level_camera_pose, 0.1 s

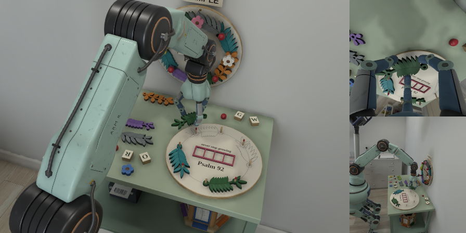R 91 737 830, 0 100 0, 96 0 -28, 53, tips 0 -32 146, 29 17 147, -32 18 147. Base. Camera 812, 3 67 74, 100 -4 0
R523684457500600500596500472053t500500500i500500500m500500500 B500500500

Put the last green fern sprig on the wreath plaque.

R528685456500600500591500458038t500509497i490494497m512493497
